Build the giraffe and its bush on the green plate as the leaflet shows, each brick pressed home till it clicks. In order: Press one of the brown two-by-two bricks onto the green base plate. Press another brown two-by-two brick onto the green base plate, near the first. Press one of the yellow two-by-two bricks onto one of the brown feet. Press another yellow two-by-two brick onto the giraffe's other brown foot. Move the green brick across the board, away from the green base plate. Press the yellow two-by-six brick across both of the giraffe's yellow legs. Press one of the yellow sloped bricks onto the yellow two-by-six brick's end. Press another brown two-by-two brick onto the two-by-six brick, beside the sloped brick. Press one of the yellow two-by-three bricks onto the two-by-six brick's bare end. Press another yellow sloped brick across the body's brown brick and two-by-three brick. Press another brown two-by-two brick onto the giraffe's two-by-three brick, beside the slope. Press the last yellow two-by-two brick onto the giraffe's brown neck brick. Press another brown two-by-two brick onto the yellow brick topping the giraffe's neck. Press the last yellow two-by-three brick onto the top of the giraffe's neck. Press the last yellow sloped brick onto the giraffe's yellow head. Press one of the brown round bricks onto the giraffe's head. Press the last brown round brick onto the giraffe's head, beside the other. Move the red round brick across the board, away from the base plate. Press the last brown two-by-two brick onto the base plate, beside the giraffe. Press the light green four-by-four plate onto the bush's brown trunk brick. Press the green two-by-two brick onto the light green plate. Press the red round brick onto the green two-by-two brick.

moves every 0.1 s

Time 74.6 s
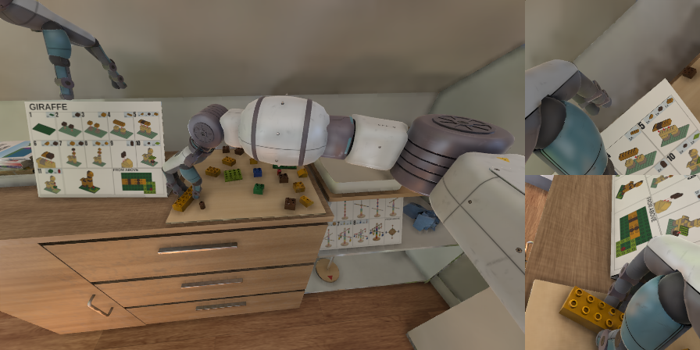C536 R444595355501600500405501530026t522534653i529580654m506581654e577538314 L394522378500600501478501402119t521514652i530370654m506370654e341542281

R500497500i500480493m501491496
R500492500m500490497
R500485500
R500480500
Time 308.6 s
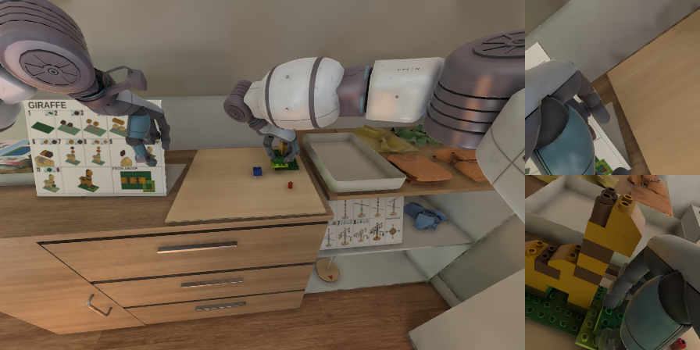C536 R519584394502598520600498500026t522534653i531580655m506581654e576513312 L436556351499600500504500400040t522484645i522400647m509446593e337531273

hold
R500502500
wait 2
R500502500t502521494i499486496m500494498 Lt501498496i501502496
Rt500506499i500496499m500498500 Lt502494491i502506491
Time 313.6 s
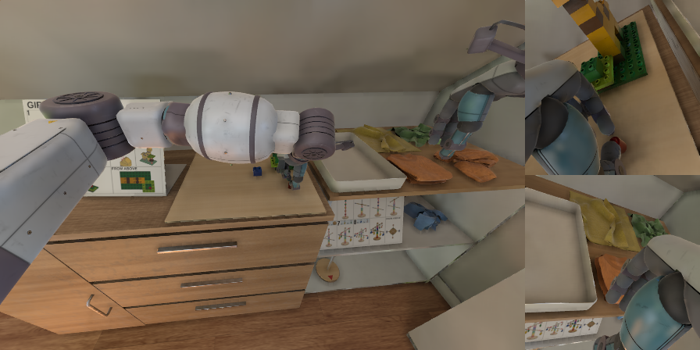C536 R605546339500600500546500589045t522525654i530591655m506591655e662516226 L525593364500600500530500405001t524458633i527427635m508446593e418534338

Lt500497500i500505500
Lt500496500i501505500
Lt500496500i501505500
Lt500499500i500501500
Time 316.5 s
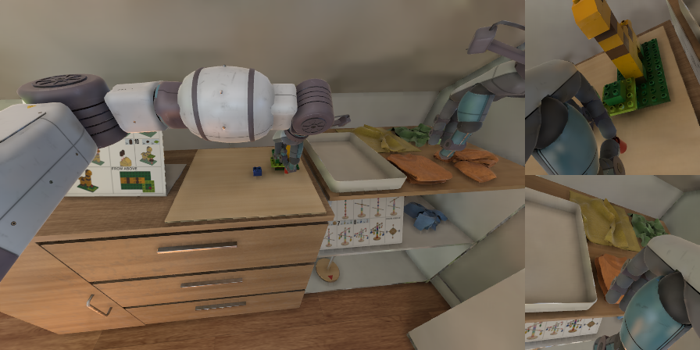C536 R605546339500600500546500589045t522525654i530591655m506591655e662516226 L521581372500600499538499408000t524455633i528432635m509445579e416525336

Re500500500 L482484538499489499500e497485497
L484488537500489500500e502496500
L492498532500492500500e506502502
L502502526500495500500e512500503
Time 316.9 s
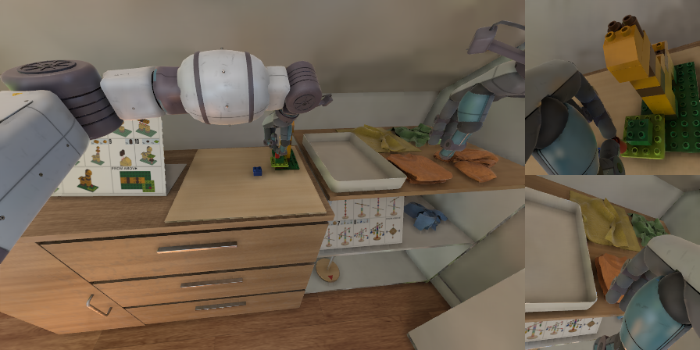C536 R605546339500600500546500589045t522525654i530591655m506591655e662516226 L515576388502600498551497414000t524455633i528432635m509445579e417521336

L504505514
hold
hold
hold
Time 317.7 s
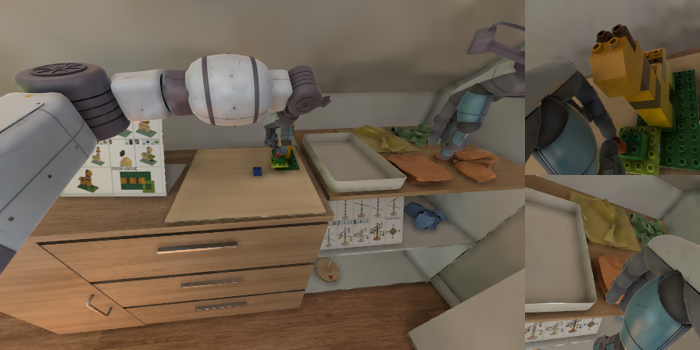C536 R605546339500600500546500589045t522525654i530591655m506591655e662516226 L516578391501600499553498415000t524455633i528432635m509445579e419522337

L499504500
L500503499
hold
hold
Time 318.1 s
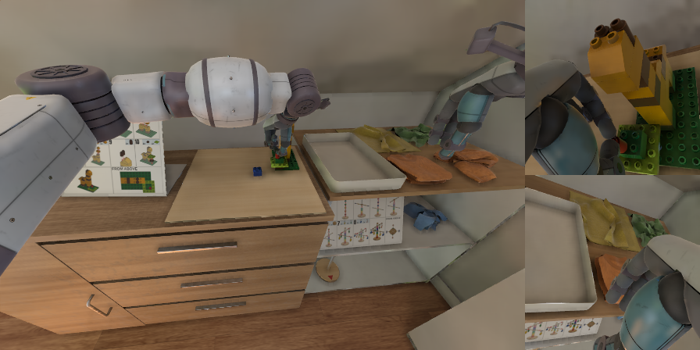C536 R605546339500600500546500589045t522525654i530591655m506591655e662516226 L516579391501600499553498415000t524455633i528432635m509445579e419523337

hold
L500501501
hold
L500501501
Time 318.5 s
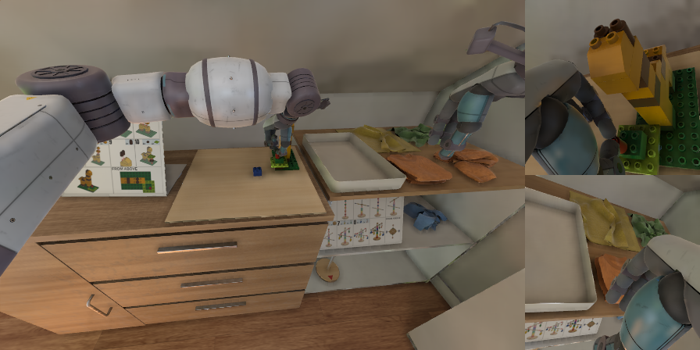C536 R605546339500600500546500589045t522525654i530591655m506591655e662516226 L516579392501600499553498415000t524455633i528432635m509445579e419523337

hold
L499501500
hold
L500501499
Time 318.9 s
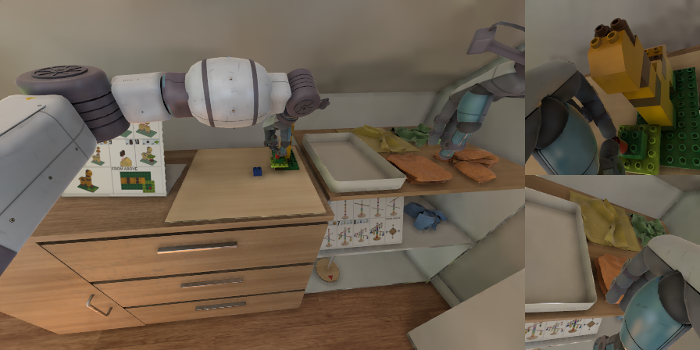C536 R605546339500600500546500589045t522525654i530591655m506591655e662516226 L515580391501600499553498415000t524455633i528432635m509445579e418523337

hold
L501502500
hold
L500504501
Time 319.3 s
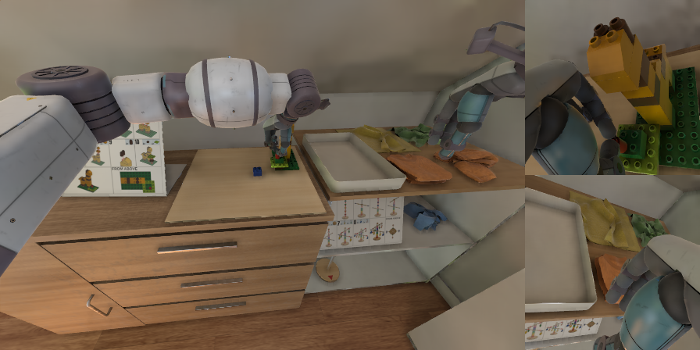C536 R605546339500600500546500589045t522525654i530591655m506591655e662516226 L516580391501600499553498415000t524455633i528432635m509445579e419523337

L500505501
L500506500
L500506500
L500508500
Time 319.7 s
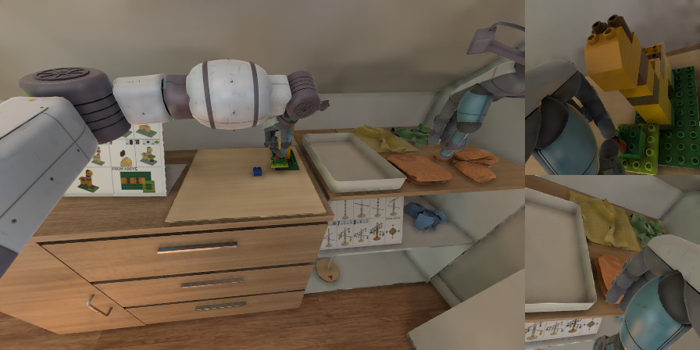C536 R605546339500600500546500589045t522525654i530591655m506591655e662516226 L516581392502600499553498415000t524455633i528432635m509445579e419524337

L500509500
L500501501500500500500
hold
hold
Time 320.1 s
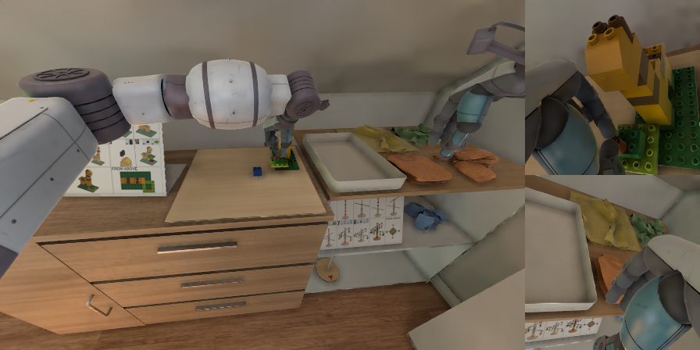C536 R605546339500600500546500589045t522525654i530591655m506591655e662516226 L516580392502600499553498415000t524455633i528432635m509445579e418524337

L500501500
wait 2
Lt501496498i500503499
Lt501499500i500501500
Lt500501500i500499500
hold
Lt500502500i500498500
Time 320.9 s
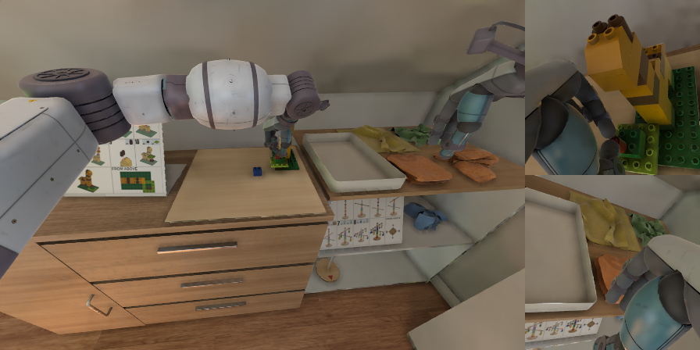C536 R605546339500600500546500589045t522525654i530591655m506591655e662516226 L516581392502600499553498415000t524457633i528432634m509445579e418524337

hold
Lt500504500i499496500
Lt500508500i498490501m500501504
Lt500513502i498485501m500500507
Lt500510500m500500507
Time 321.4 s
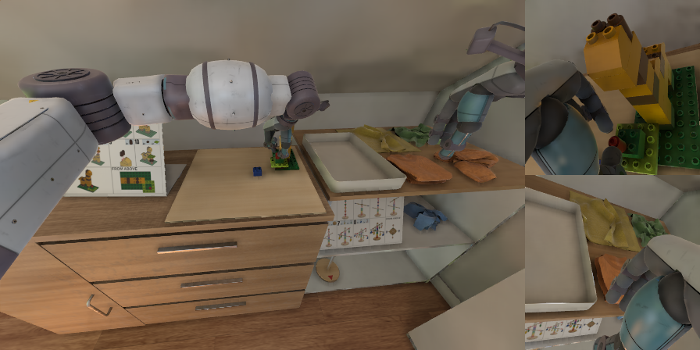C536 R605546339500600500546500589045t522525654i530591655m506591655e662516226 L516581392502600499553498415013t524466634i526419635m509445584e418524337

Lt500504500i499495500m500500508
Lt500498499m500500507
Li500501500
Lm500500503
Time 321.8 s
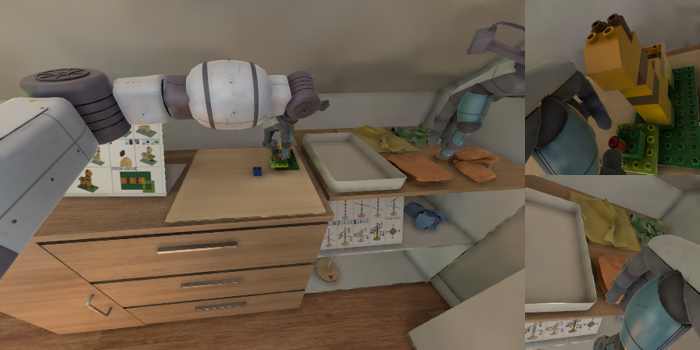C536 R605546339500600500546500589045t522525654i530591655m506591655e662516226 L516581392502600499553498415014t524466633i526417635m509445592e418524337

hold
hold
L499498500
L499493500
L498487499500501500500
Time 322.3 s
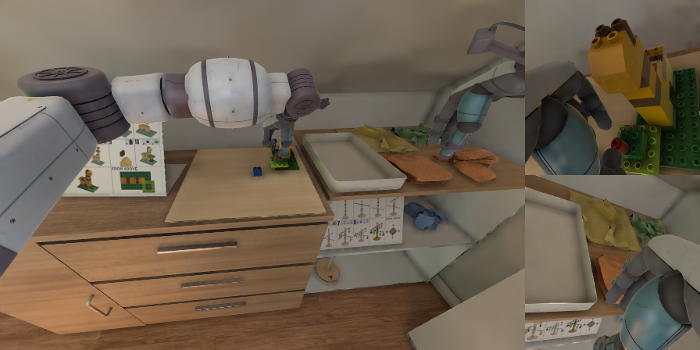C536 R605546339500600500546500589045t522525654i530591655m506591655e662516226 L515579391502600499553498415014t524466633i526417635m509446593e418524337

L488482493500506501500
L476480487500511501500
L466479481500515500500e451490483
L463479478500517500500e446491478
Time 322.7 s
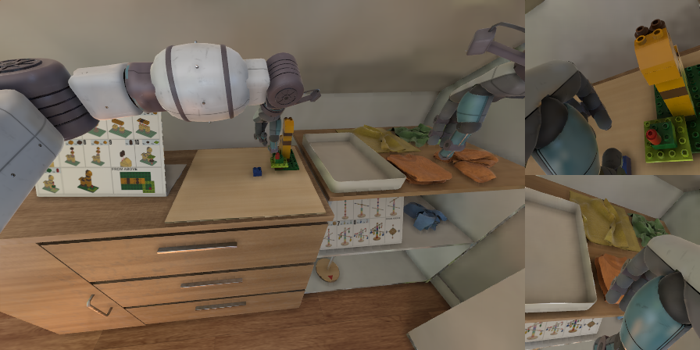C536 R605546339500600500546500589045t522525654i530591655m506591655e662516226 L505571386500600500538499407014t524466633i526417635m509446593e406521333

L463478476500518500500e445494475
L464479475499518500500e448496473
L465478475499518500500e448497470
L466479475499518500500e452498469
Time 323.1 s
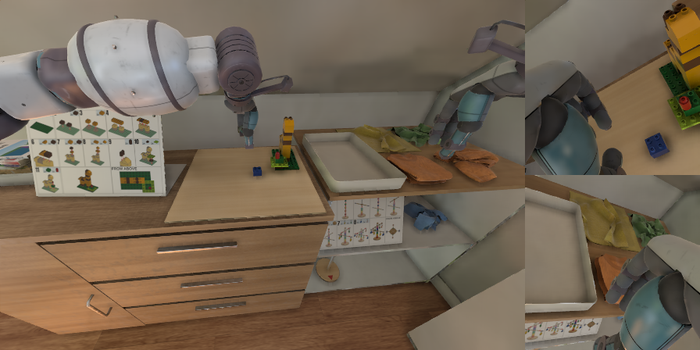C536 R605546339500600500546500589045t522525654i530591655m506591655e662516226 L490561375500600500512500401014t524466633i526417635m509446593e383518321

L468482478499516500500
L474484482500514500500
L484491489499508500500
L495497497499503500500
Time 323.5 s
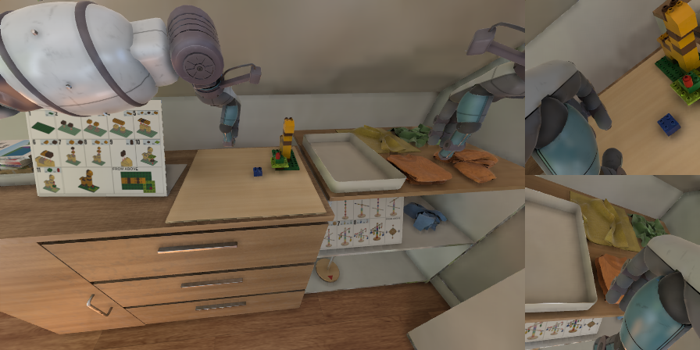C536 R605546339500600500546500589045t522525654i530591655m506591655e663516226 L481556369500600501496501400014t524466633i526417635m509446593e369519312

hold
L501501501
hold
hold
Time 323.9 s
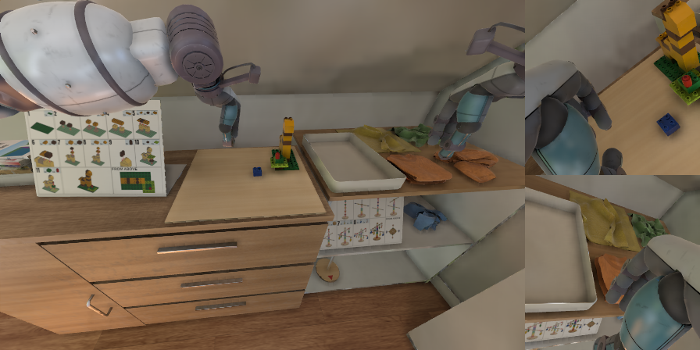C536 R605546339500600500546500589045t522525654i530591655m506591655e662516226 L481556369499600500495500400014t524466633i526417635m509446593e369519311

hold
hold
hold
hold
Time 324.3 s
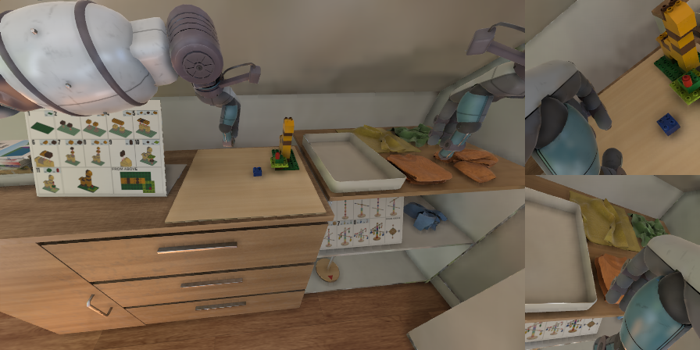C536 R605546339500600500546500589045t522525654i530591655m506591655e662516226 L481556369499600500496500400014t524466633i526417635m509446593e369519311

hold
hold
hold
hold
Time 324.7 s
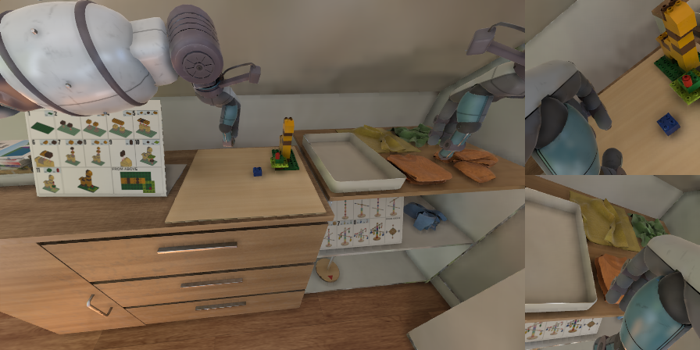C536 R605546339500600500546500589045t522525654i530591655m506591655e662516226 L481556369499600500496500400014t524466633i526417635m509446593e369519311

done
